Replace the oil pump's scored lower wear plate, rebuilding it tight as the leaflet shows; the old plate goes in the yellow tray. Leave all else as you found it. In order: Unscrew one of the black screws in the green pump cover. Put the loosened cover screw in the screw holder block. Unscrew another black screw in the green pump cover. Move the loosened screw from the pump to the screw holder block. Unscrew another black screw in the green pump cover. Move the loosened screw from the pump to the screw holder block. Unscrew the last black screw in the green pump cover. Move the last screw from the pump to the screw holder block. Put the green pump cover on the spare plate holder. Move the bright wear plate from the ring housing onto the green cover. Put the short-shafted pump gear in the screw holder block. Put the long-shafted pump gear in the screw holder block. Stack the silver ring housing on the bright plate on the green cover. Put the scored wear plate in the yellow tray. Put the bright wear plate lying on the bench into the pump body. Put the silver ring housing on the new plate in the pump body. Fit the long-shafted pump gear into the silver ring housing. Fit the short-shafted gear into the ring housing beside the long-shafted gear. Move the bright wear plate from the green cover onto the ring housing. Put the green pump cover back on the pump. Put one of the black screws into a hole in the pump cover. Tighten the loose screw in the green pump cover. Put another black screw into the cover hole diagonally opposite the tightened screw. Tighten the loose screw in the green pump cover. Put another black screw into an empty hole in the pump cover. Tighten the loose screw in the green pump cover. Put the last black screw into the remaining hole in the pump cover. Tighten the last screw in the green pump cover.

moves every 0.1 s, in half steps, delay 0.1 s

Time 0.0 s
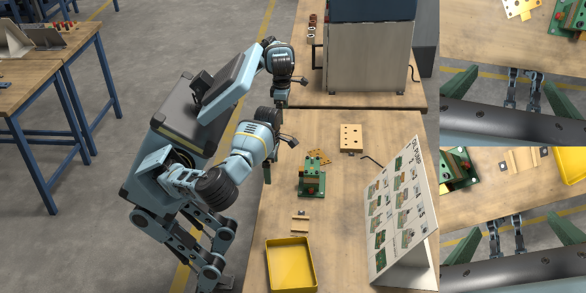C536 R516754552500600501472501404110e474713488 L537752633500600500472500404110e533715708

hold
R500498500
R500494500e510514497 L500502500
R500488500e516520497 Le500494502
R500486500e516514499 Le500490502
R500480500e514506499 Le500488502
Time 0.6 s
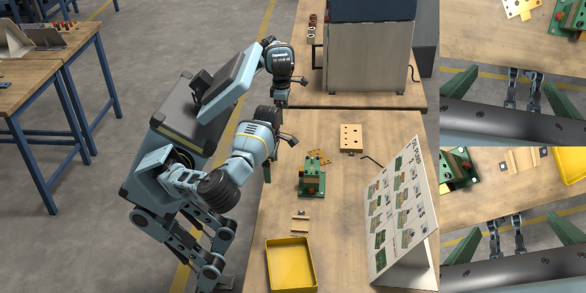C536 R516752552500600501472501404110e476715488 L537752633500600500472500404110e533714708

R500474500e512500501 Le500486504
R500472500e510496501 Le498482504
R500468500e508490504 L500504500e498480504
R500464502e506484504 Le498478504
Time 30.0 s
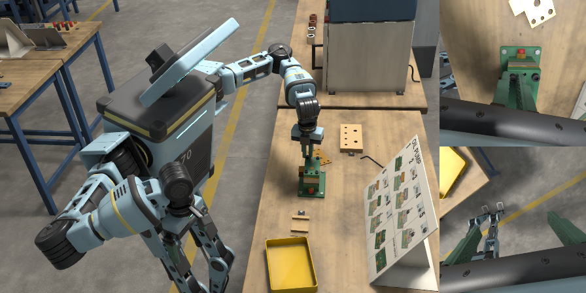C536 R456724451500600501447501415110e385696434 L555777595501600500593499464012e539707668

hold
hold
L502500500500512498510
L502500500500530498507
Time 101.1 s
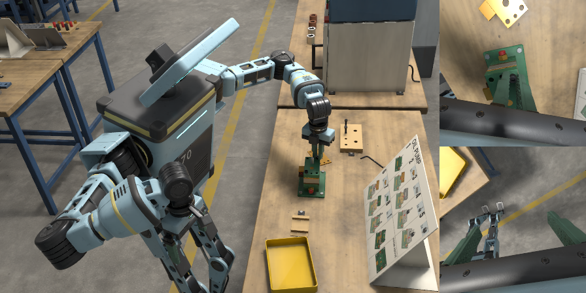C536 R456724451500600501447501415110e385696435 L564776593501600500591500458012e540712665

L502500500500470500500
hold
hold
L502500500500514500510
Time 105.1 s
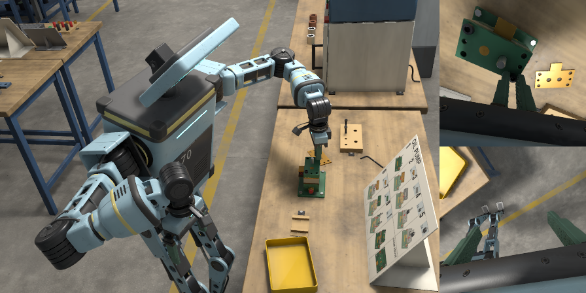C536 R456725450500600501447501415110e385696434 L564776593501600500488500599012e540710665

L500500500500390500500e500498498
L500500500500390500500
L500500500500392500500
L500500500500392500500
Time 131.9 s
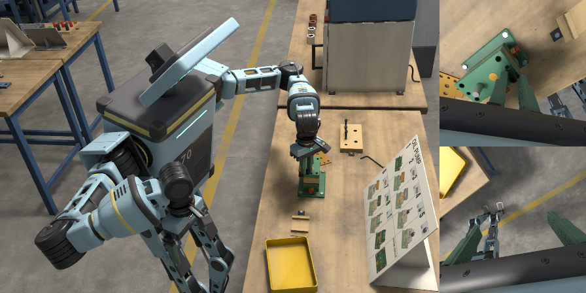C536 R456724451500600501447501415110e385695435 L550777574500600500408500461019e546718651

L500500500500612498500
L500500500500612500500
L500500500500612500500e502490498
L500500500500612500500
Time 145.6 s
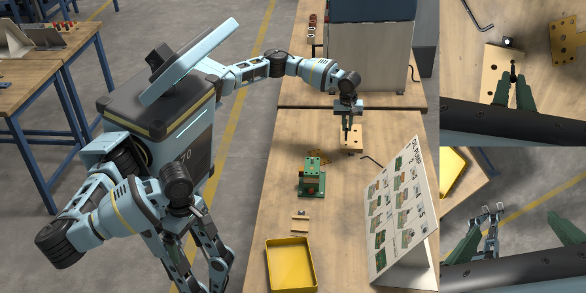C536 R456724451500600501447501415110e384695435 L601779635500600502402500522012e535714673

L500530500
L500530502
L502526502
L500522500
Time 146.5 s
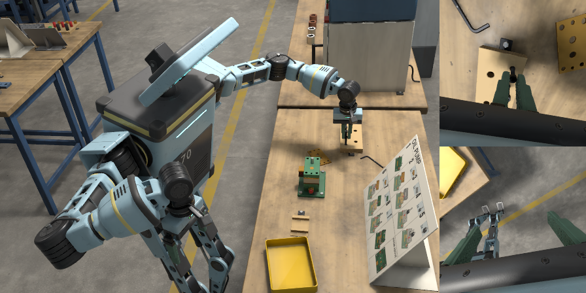C536 R456724451500600501447501415110e384695435 L601787635501600502402500522012e535716672

L500500500500500500540
L500496498500500500540
L498474494500500500539
L489454487
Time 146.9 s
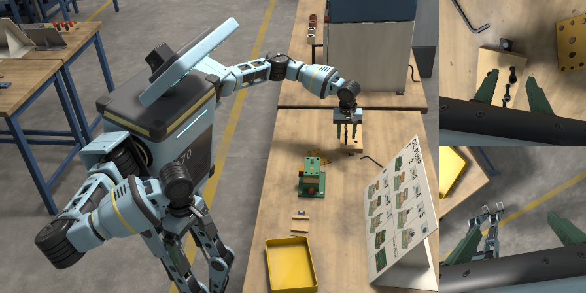C536 R456724451500600501447501415110e384695435 L600785635500600502402500522061e535716672

L468450464
L446456439
L433462424e500486504
L429468420498500502500e504488498
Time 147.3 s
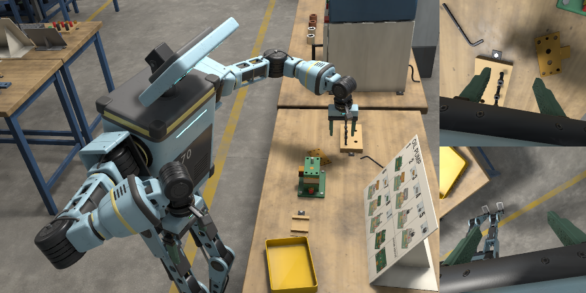C536 R456724451500600501447501415110e384695435 L592776625501600502402501522071e534714674

L429470420
L431468418
L429474418
L429476418
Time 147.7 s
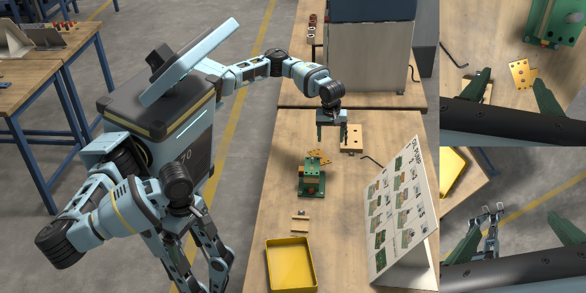C536 R456724451500600501447501415110e385696435 L575769605501600501402500521071e537713670

L429480418
L429490418e527502454
L440514430498500502500
L453536447
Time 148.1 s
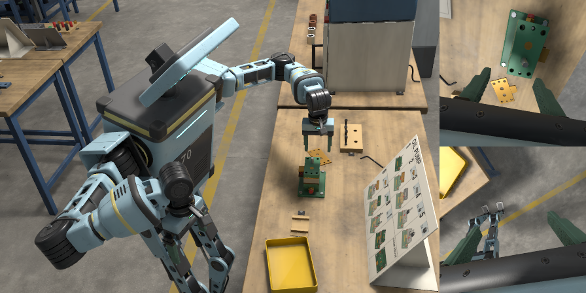C536 R456724451500600501447501415110e385695434 L562767589501600501402501521071e541713664

L474546472
L491542491
L500526500
hold
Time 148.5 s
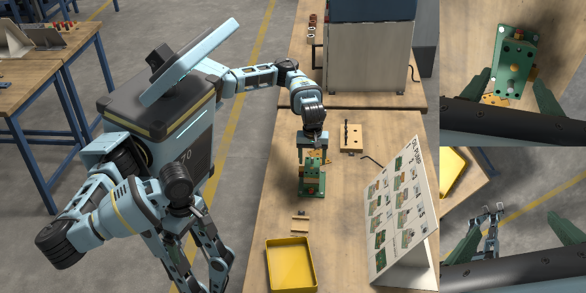C536 R456724451500600501447501415110e385696435 L557776583500600500402500521071e543718658

hold
hold
L500512500
L500524500500502498500
L500526500
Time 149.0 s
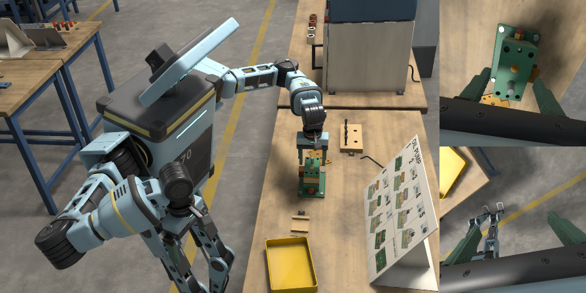C536 R456724451500600501447501415110e385695435 L557777583500600500402500521071e543718659

L500520500
hold
L500502500
hold
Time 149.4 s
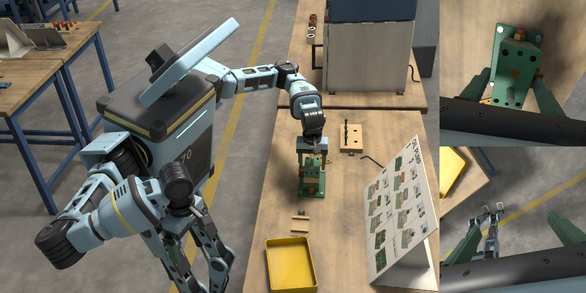C536 R456724451500600501447501415110e385695435 L557781583501600500403501522071e543720658

hold
L500500500500500500460
L500500500500500500460
L500500500500500500460
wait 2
L500500500500500500460
L500500500500500500490
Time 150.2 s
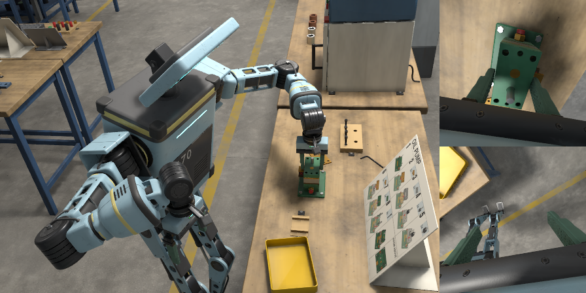C536 R456724451500600501447501415110e385695435 L557781583501600500403501522056e543720659

L500500500500500500490
L500500500500500500490
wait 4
L500484500
L500468500
L500454500
L500452500
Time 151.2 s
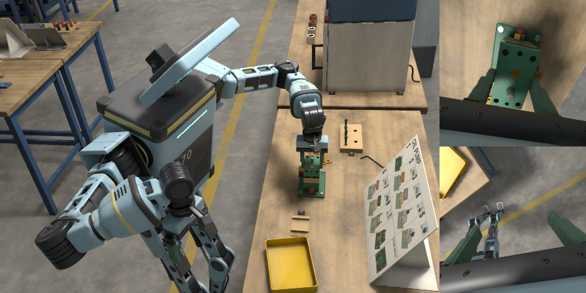C536 R456724451500600501447501415110e385696434 L557778583501600500403501522056e543719659

L498444494
L493442482
L481460451e521488455
L471486424e528500428
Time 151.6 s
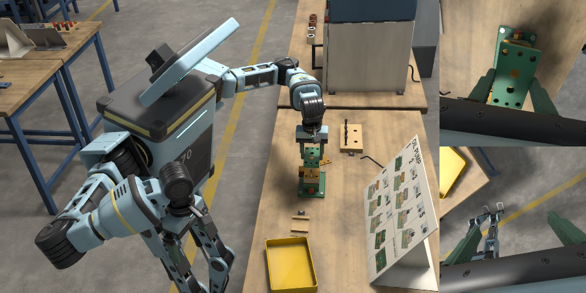C536 R456724451500600501447501415110e385695435 L557767582501600500402501522056e544715657

L466510410e527514414
L466526410e521520413
L467538414e515524413
L467540416e507526415
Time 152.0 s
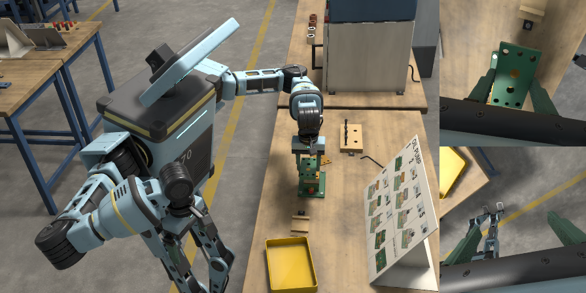C536 R456725450500600501447501415110e385696434 L549770561500600500402500522056e550719635

L467542416e501528416
L467542416e497526414
L467546418e493528416
L471548422e487528421
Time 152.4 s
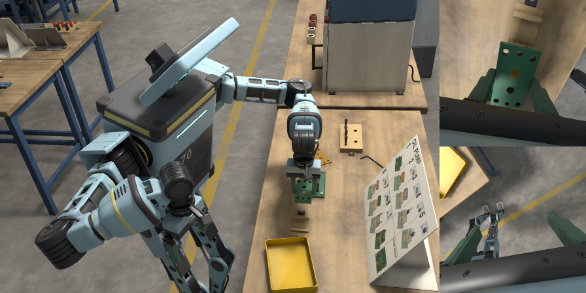C536 R456724451500600501447501415110e385696434 L542780543500600500402500522056e550725616

L478552443e484528441
L486554465e486526465
L495546484
L500534496
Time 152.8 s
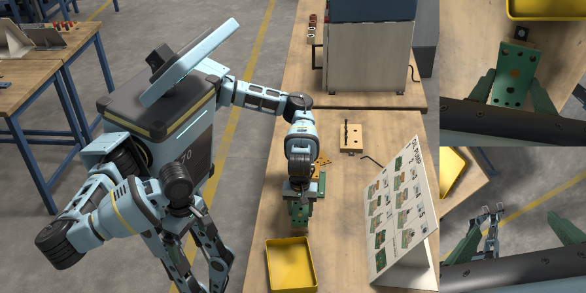C536 R456724450500600501447501415110e385696434 L538791532500600500403500522056e547730608

L500524502
L500518502
L500508500
hold
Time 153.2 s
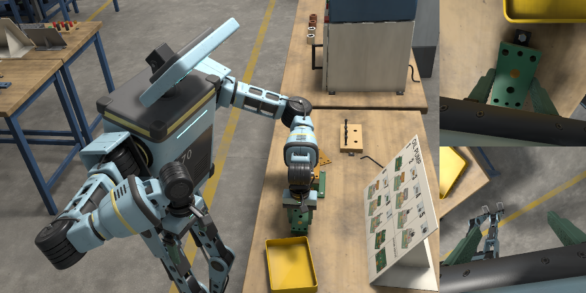C536 R456724451500600501447501415110e385696434 L538798531500600500402500522056e546733607

hold
L500502500500500502537
L500498500
L500480500
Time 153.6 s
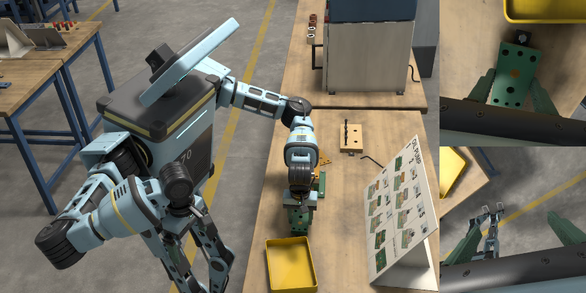C536 R456724451500600501447501415110e385696434 L538798531500600500402500522064e546733607

L500458504
L507440524
L515432547
L524436571
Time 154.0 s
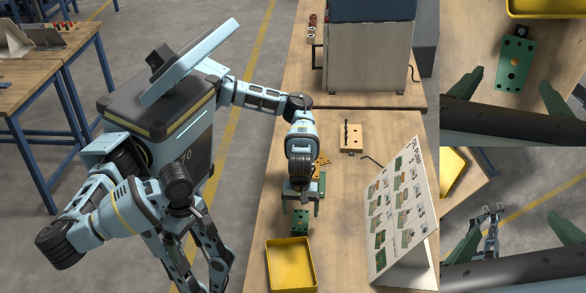C536 R456724450500600501447501415110e385696434 L540786536500600500402500522093e549728613

L527446586e513464585
L530450592e508464592
L530452592e502466592
L530454592
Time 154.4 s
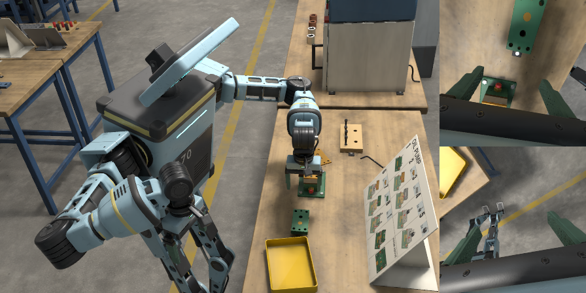C536 R456724451500600501447501415110e384695435 L545775553500600500402500522093e550722627

L530454592
L530464596
L530480594
L525514577
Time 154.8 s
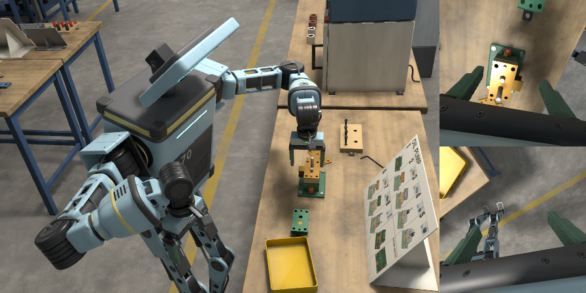C536 R456724451500600501447501415110e385696435 L551767574500600500402500522093e547716648

L517544553
L510552527
L504542508
L502524500
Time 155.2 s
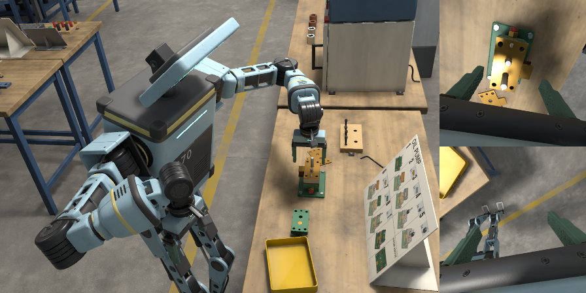C536 R456724451500600501447501415110e385696434 L554775584500600500403500522093e542717660

L500508498
hold
hold
L500514500500498500500
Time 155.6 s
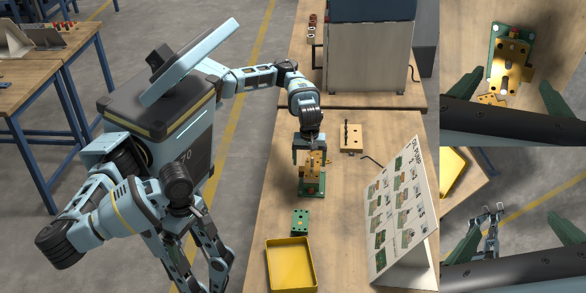C536 R456724451500600501447501415110e385696435 L555777584500600500402500522093e542718660

L498528502500498498500
L498530502
L500522500
hold
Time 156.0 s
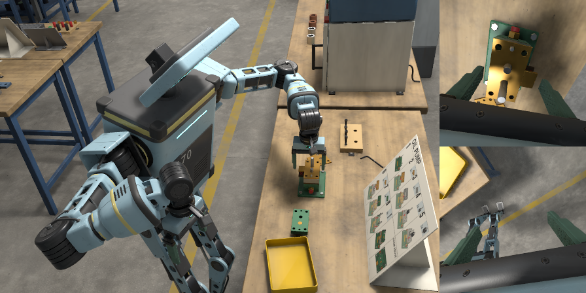C536 R456724451500600501447501415110e385696434 L554782584501600500402501521093e542720660

hold
L500500500
hold
L500500500500500500460
L500500500500500500460
L500500500500500500460
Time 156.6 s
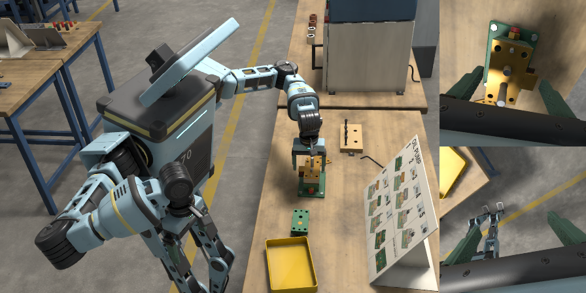C536 R456724451500600501447501415110e385696434 L554783584501600500402501521092e542721660

L500500500500500500460
L500500500500500500490
L500500500500500500490
L500500500500500500490
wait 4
L500482500
L500464500e502480502
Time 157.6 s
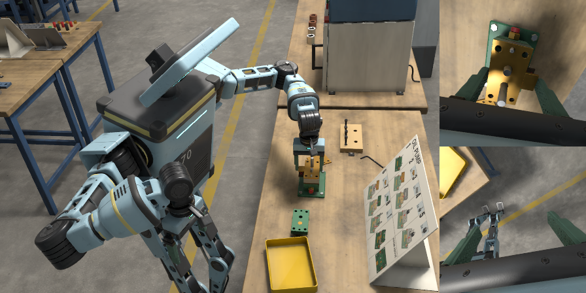C536 R456724451500600501447501415110e385696434 L554783584501600500402501521078e542720660

L500452500
L500452500
L498446494
L493442480
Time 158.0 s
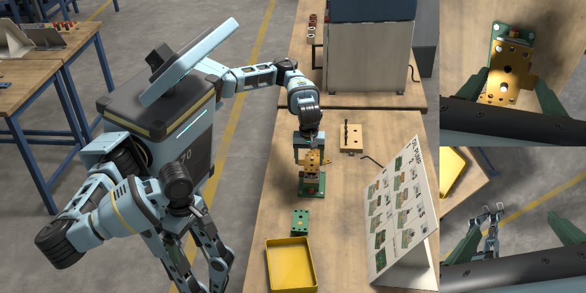C536 R456724451500600501447501415110e384695435 L554774584501600500402501521078e542717660

L481462447
L469490416
L464516402
L464532402e522520402
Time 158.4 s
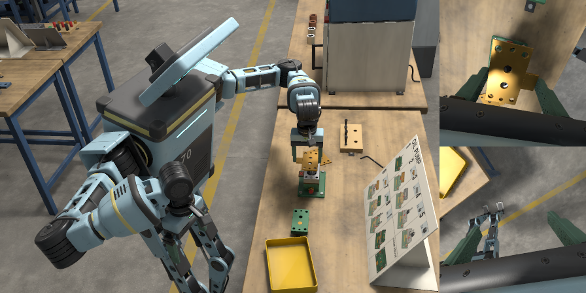C536 R456724451500600501447501415110e385695435 L550767571501600500402501521078e548718644

L464544406e514524405
L464546410e506528407
L464550410e500532408
L466550410e492532408
